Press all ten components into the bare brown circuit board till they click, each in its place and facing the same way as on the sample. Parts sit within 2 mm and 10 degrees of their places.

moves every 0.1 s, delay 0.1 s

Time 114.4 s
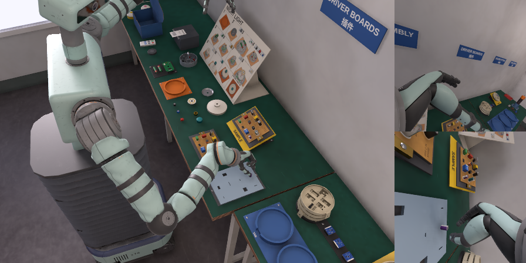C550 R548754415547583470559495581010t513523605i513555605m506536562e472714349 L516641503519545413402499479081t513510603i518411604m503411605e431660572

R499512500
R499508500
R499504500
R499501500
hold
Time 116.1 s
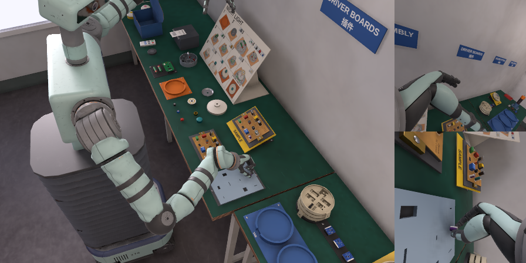C550 R548759416547583470559495581000t513531604i513548605m506536560e470716350 L516642503519545413402499479081t513510603i518411604m503411605e431660572

R499492500t501510497i502490497m500500497
R499486500t501506498i501493498
R499481499t501505499i501494498m500500497
R495481501500496500500
R489485504500490500500m500501499
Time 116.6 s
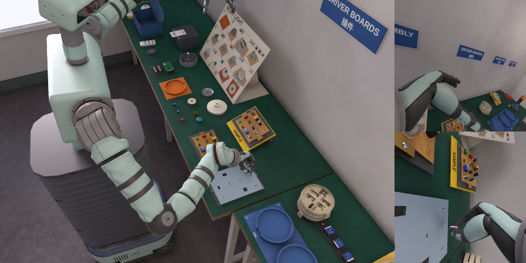C550 R547753416548583471558495581000t513530604i513548606m506536556e471715349 L516641503519545413402499479081t513510603i518411604m503411605e431660572

R480489508500481500500t501507498i501495498
R469494513500470500500
R462498516500461500500t501508498i501494498
R460500517500458501500t501508498i501492498m500500499
R461499517500459501500t501509497i501491497
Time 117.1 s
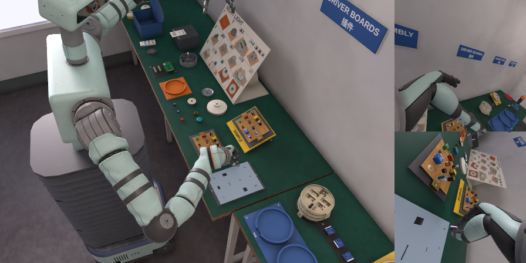C550 R533749423556583497510496599000t513531605i514549605m506537556e472702339 L516641503519545413402499479081t513510603i518411604m503411605e431660572

R465499515501462501500t501510497i501489497m500500498e525452501
R468499513500465501500t501511496i502488496e522465507
R468499514500464501500m500500498e512493509
R465498518501461501500e505515510
R468500516501466501500
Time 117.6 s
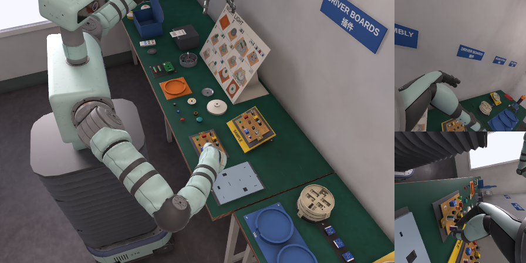C550 R514750432544583534444497583000t513531604i514549606m506537554e482683338 L516642503519545413402499479081t513510603i518411604m503411605e431660572

R477504512501475501500
R487506507501486500500
R495507503500494500500t501508498i501491497
Rt500505499i500494498m500500501
R499500500t501505499m500500502
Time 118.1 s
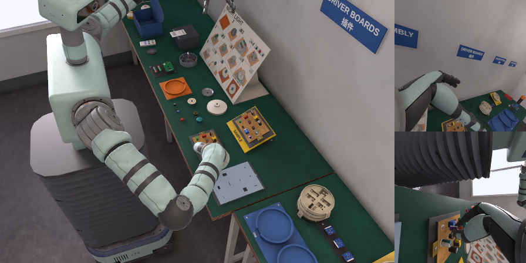C550 R506753437531583547420495560000t513531605i514549606m506537553e483691343 L516642503519545413402499479081t513510603i518411604m503411605e431660572

Rt501506498
Rm500500502
R499500500
R499504500
R500507499
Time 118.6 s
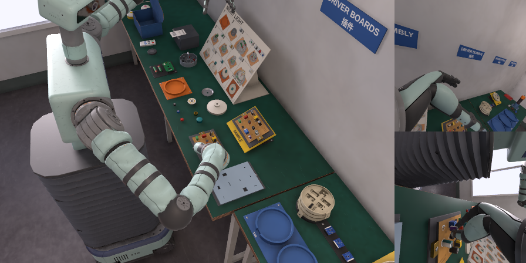C550 R505754437531583547420495560000t513531605i513549606m506537555e483691343 L516641503519545413402499479081t513510603i518411604m503411605e431660572

R500506499
R499504500
R499503500
hold
R499500500
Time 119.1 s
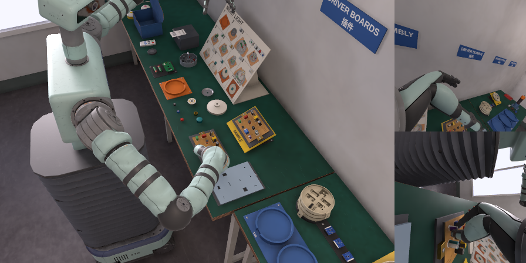C550 R506757437531583547420495560000t513531605i513549606m506537556e483694344 L516641503519545413402499479081t513510603i518411604m503411605e431660572

R499501500
Ri501493498
Rt501507498i501492497
Rt502508498i502491497m500500499
Rt502509497i502490496m500500498
